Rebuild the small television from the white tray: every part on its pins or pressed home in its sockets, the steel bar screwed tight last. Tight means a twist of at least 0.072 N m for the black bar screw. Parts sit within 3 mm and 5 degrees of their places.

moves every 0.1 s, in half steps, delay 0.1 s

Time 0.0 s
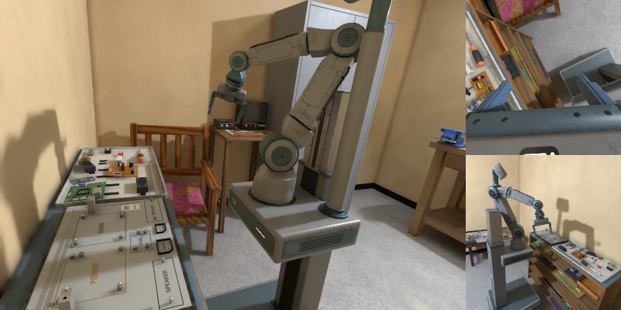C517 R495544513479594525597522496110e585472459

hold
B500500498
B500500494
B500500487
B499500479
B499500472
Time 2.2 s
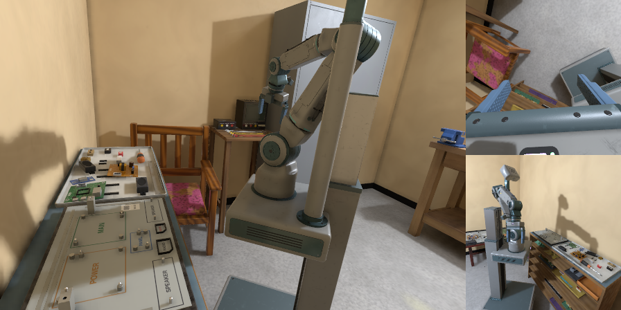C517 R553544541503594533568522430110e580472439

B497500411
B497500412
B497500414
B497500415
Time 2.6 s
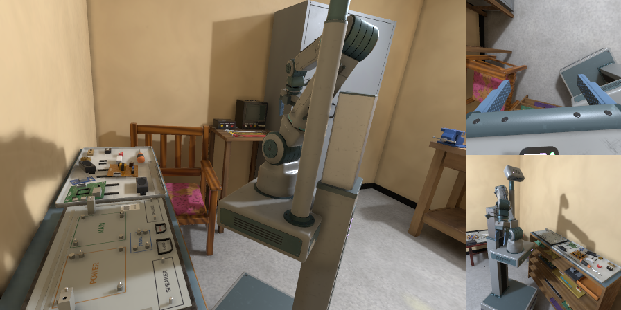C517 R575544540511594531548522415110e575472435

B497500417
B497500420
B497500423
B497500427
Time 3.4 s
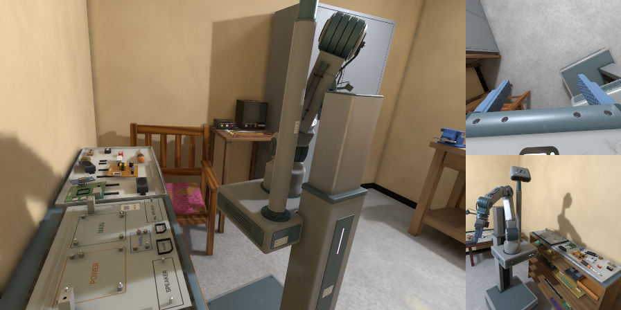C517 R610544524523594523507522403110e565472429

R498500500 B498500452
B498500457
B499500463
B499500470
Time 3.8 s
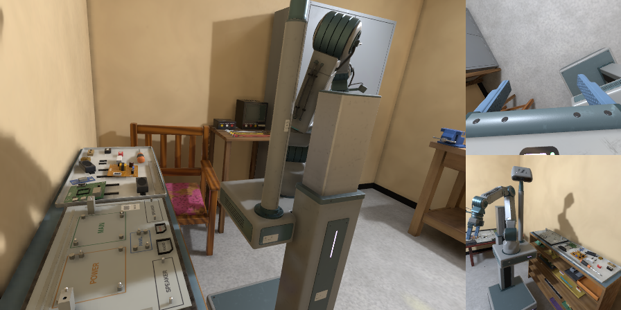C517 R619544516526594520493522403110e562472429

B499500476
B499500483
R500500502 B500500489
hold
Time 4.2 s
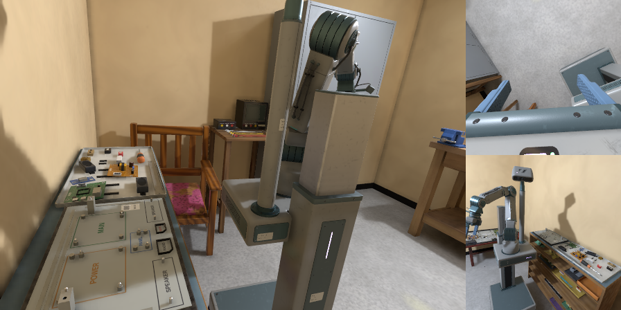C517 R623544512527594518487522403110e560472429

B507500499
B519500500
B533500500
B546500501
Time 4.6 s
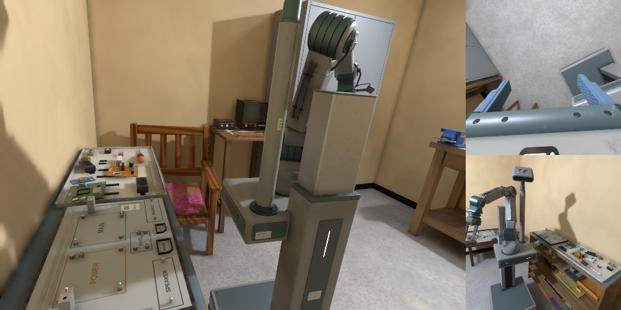C517 R623544515527594518486523404110e559472432

B555500501
B561500500
B563500499
B562500499
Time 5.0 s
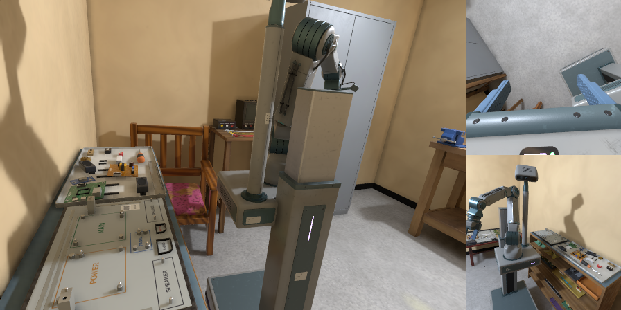C517 R617544537527594518486522404110e553472453

B558500499
B550500499
B540500499
B527500499
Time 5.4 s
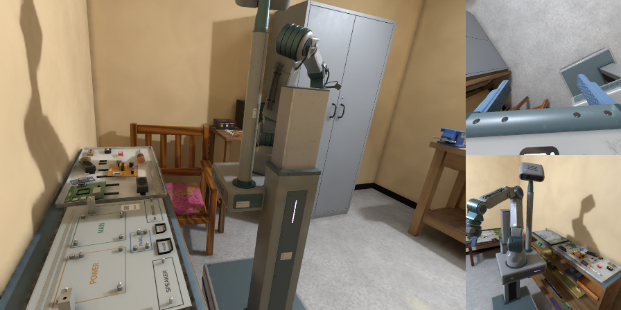C517 R610544561528594518486522404110e547472477

B513500500
B503500502
B499500507
B499500513
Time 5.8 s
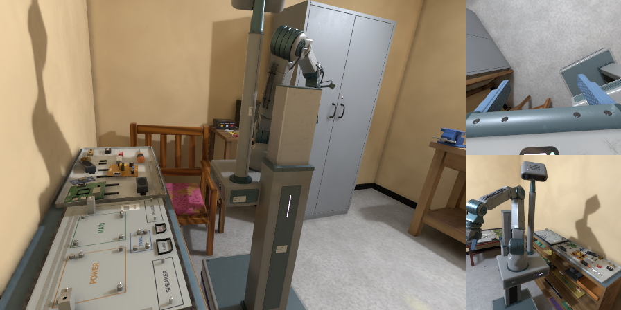C517 R608544567527594518486522404110e545472484

B499500521
B499500528
R498500500 B499500535
B499500540
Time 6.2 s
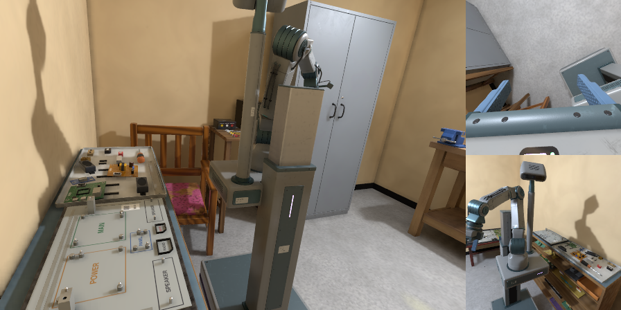C517 R605544570526594519491522403110e546472483

B499500546
B498500552
B498500557
B498500562
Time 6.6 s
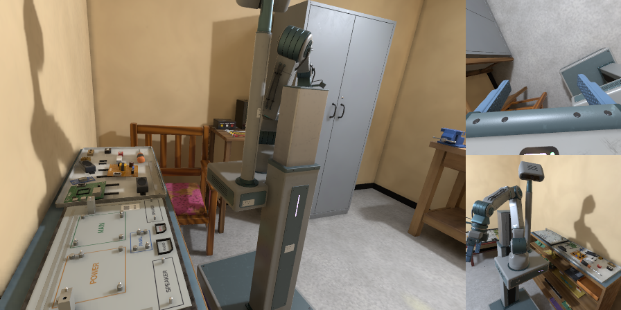C517 R597544577524594523504522403110e550472483

B498500566
B498500571
B497500575
B497500579
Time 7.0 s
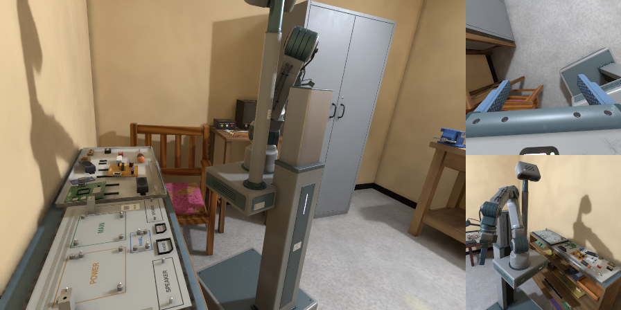C517 R582544585518594527525522406110e558472483

B497500582
B497500584
B497500586
B497500587
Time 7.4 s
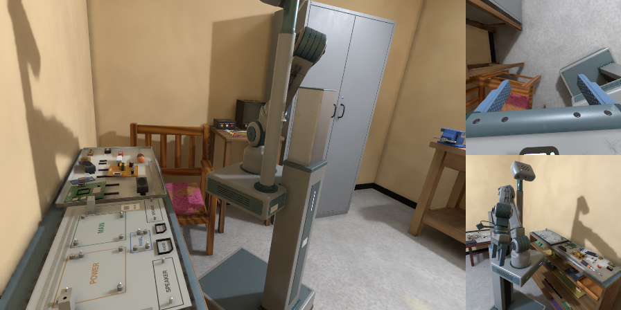C517 R564544589511594531547522414110e565472485

B497500588
R498500500 B497500588
B497500588
B497500588
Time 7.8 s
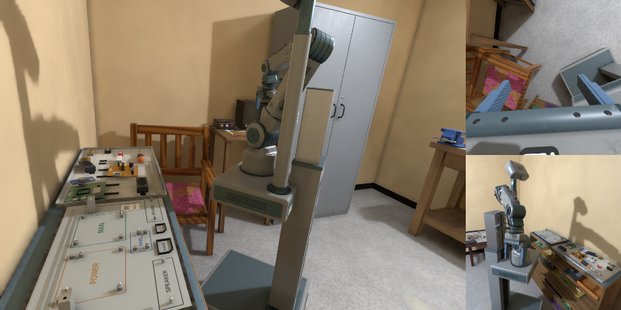C517 R544544589503594533567522429110e571472489

B497500587
B497500584
B497500581
B497500579
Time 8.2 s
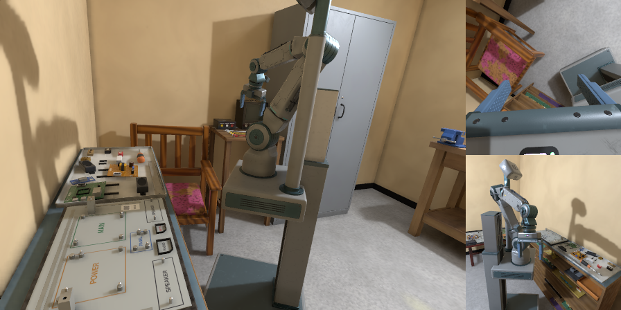C517 R527544586496594532581522446110e576472493

B497500576
B498500572
B498500567
R500500502 B498500563
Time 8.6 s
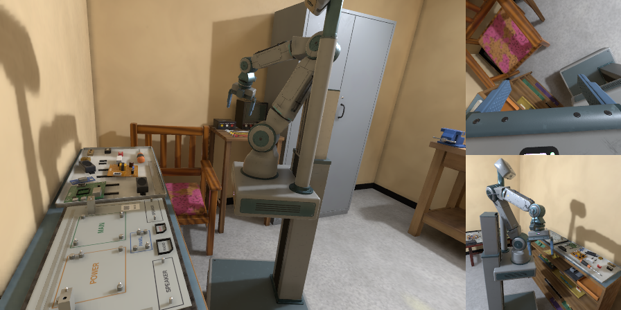C517 R510544577488594530592522467110e580472500

B498500557
B498500552
B498500546
B498500540
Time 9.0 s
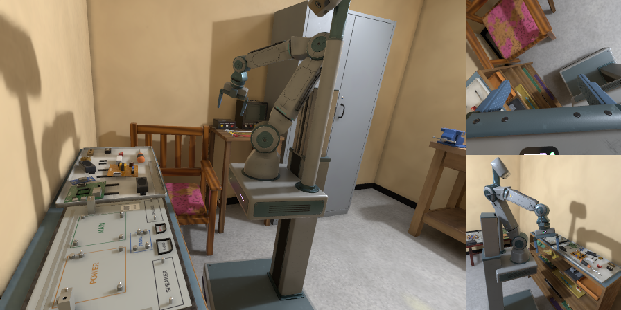C517 R500544569483594528596522483110e582472504

B499500534
B499500527
R500500500 B499500521
B499500514
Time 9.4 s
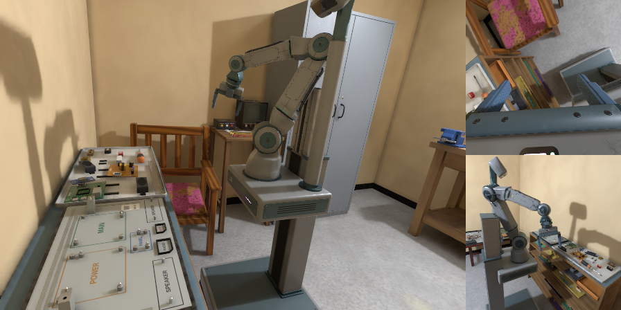C517 R495544564481594526597522491110e582472506

B500500508
R500500500
hold
hold
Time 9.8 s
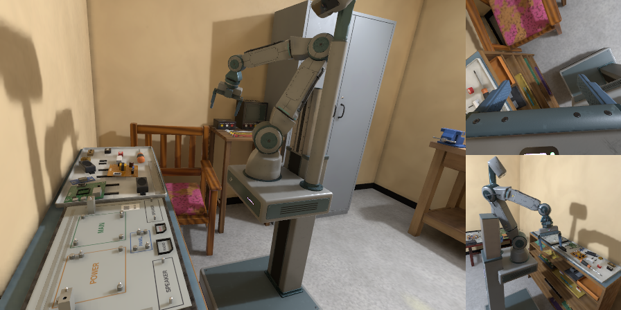C517 R494544563480594526597522494110e583472507

B500500500
R496498500
R490496500502500498500
R478492503504500496500
R464486503506498494500
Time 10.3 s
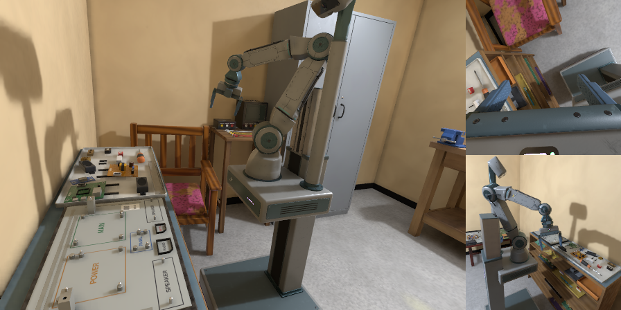C517 R493543563481594527597522494110e580471507

R452482501510498494500
R440480498512498492500
R426478494514496492500e428476510
R412480488514494490500e416478510
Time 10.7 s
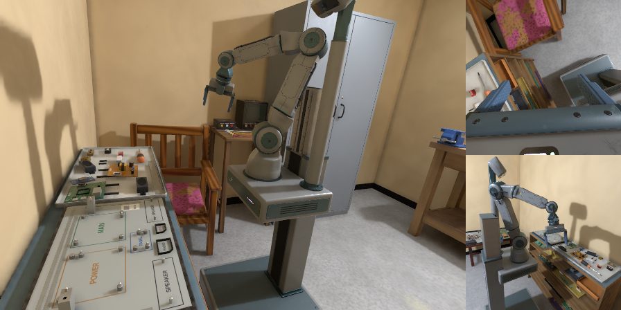C517 R481539562485593533599517497110e567466508

R401482479516494492500
R389486467518492492500
R381490453518490492500
R374498441518490494500
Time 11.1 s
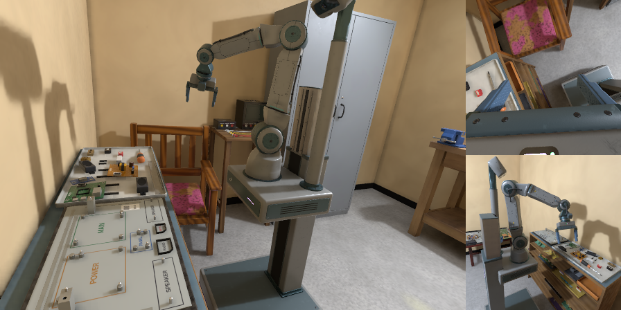C517 R460536557490590543599509504110e545462507

R372508429518488496500
R376518415516486496500
R379526405514486498500
R387534397514486498500
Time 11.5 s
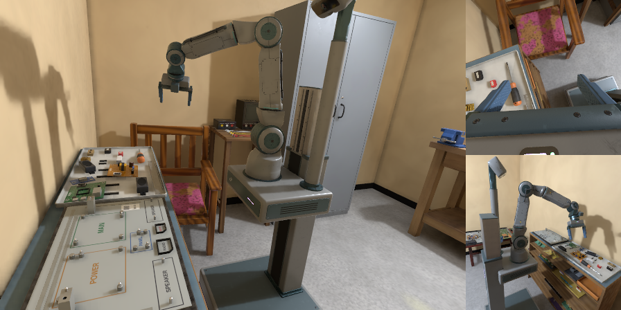C517 R436538543490585552599505512110e527463503

R397542391512486498500
R409548388510486500500
R423550392508486502500
R435550400508488502500
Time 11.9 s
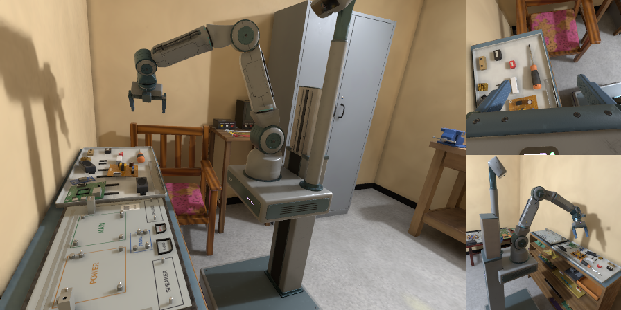C517 R414546520486580558597501522110e506469493

R448548407506490500500
R460546419504492500500
R470538433502492500500
R481530448500494500500
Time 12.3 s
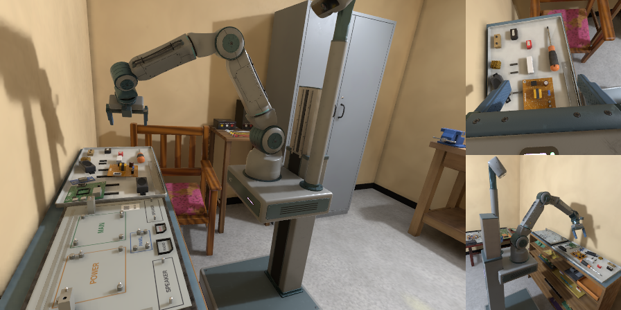C517 R403557500481577561596500530110e493477483

R487520466500496500500
R494512484
hold
R500500500
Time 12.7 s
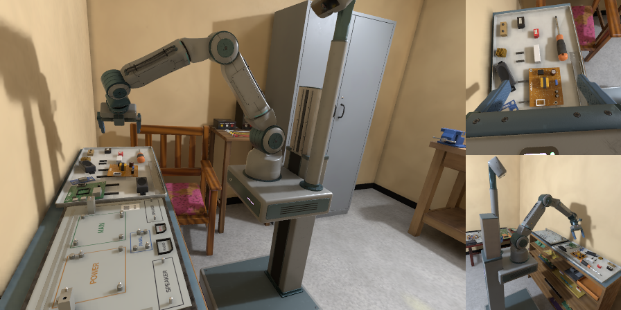C517 R400562492479577561595500533110e489481479

hold
hold
R498518500500500500493
R498540500500500500481
R496564500
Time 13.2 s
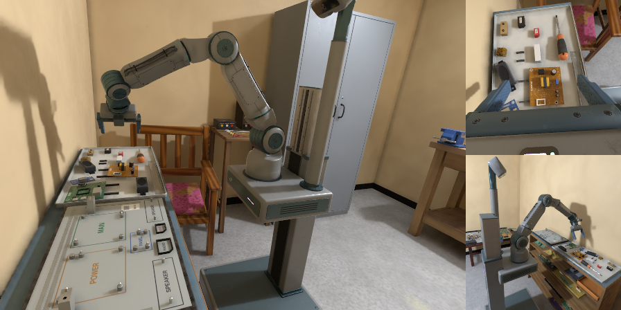C517 R400563492479577561595500533108e489481479

R496576502502500502489
R494578502
R494572500500500500495
R496558500
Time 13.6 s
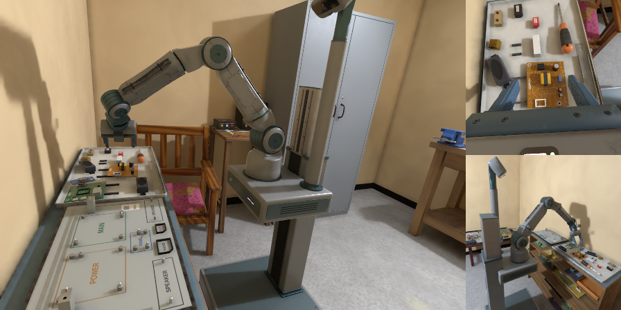C517 R399578492479576561595500533080e483486476

R498542500
R498522500
hold
hold
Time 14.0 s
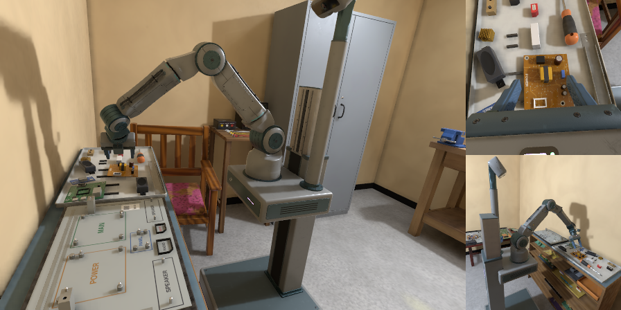C517 R398587492479576561595500532075e479490474

hold
R498508512498500504488
R497520524496500508473
R495528534494500512500
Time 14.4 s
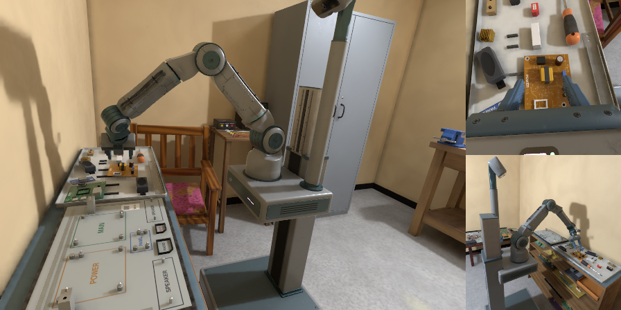C517 R397589494477577560595503532048e479490474

R495534534494500512494
R495538528496500510500
R496540518496500506500
R498534508
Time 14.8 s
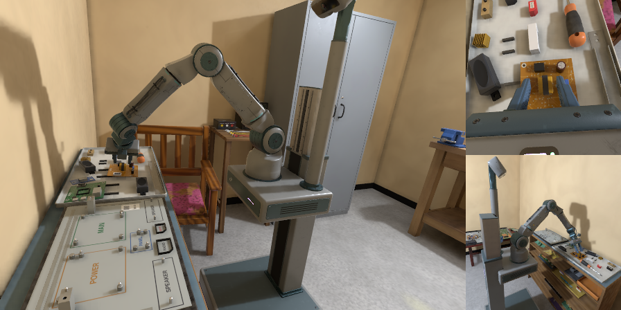C517 R396596500472577558594511532042e478491475

R500526504
R500514500
hold
hold
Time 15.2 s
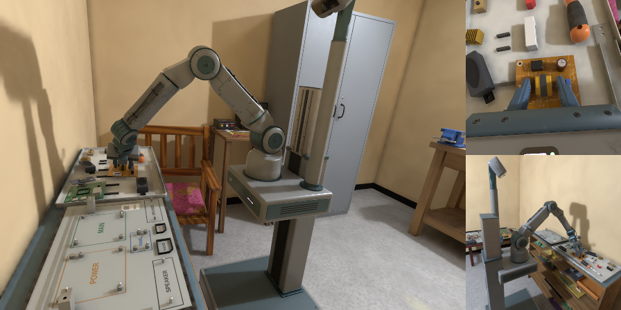C517 R396601500471577557594511532042e476494474

hold
R500500500500500500472
hold
hold
hold
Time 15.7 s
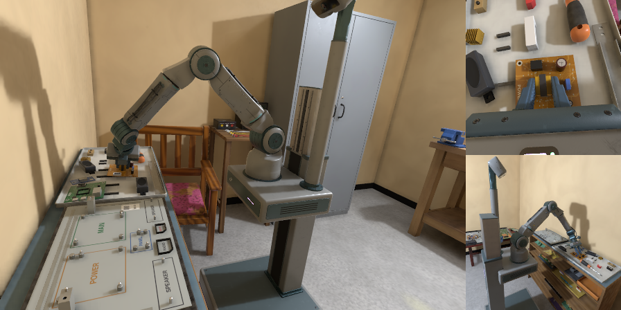C517 R396601500471577557594511532025e476494474

R500488500
R500468500
R502442494500498500500
R504422486500492500500
R507418466502478500500
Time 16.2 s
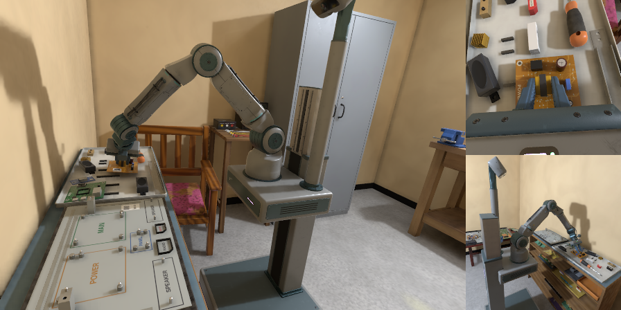C517 R396594500471577557594511533025e479490476

R512426438502460500500
R516446412502446500500
R517472398502438498500
R519492389502432498500
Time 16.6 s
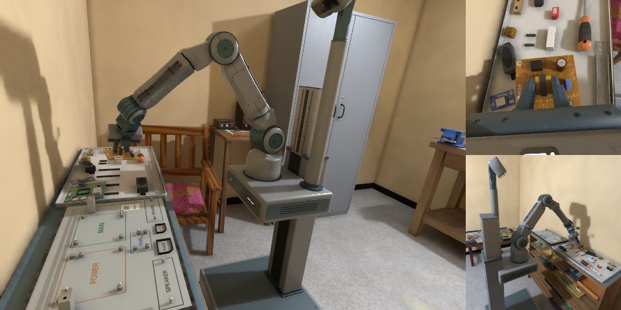C517 R399579485454576546579511561025e494478478

R521500385502430498500
R525500383502430498500
R525500383502430498500
R527500383502430500500
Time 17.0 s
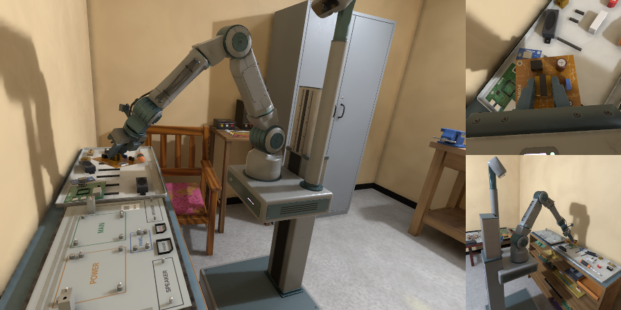C517 R404578461439577519539508592025e501475478

R529502383502430500500
R529502381502430500500
R529502381502430502500
R531500383502430502500
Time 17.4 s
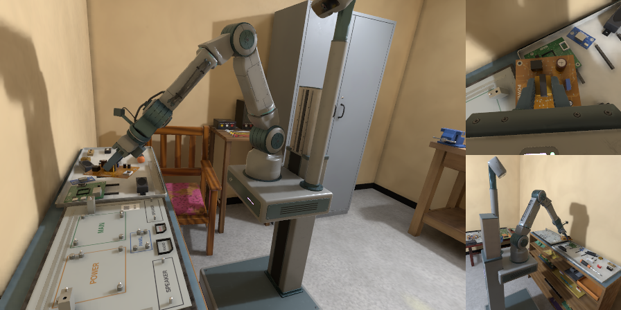C517 R410579435437577488488506599025e503474476

R533502387502430500500
R531502395502434500500
R526502405502440500500
R528500409502444500500
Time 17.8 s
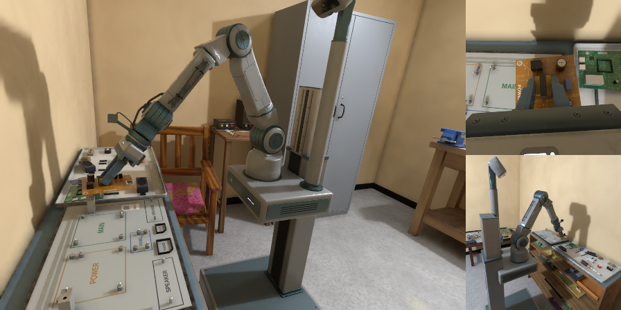C517 R417580414447577463447504585025e497476480

R529500403500440500500
R533500395500434502500
R530498405498440502500
R526496423498450500500
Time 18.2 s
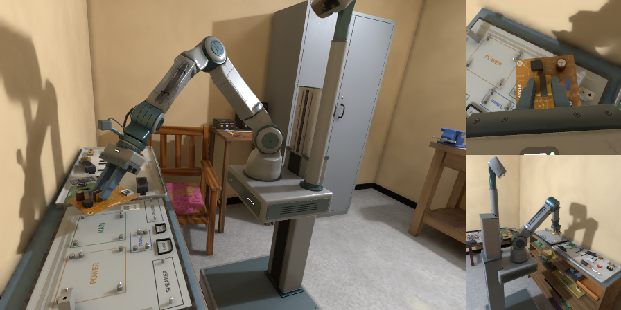C517 R425580391470577443412502548025e470494496

R524498433500456500500e420604516
R526502437500460500500e414634514
R519502451498470500500e414668516
R507498472498482500500e430676512
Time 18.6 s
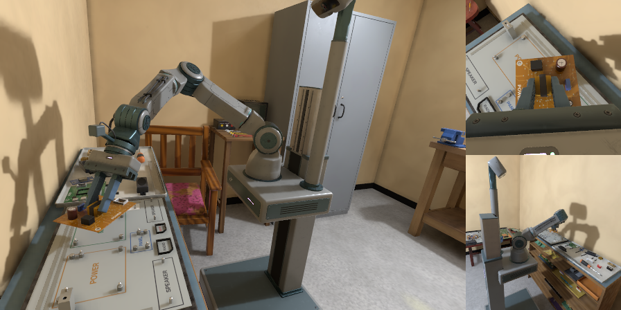C517 R430580377489577437402502519025e452521499

R498494488498492500500e456648503
R498496496e480584497
hold
R502498500
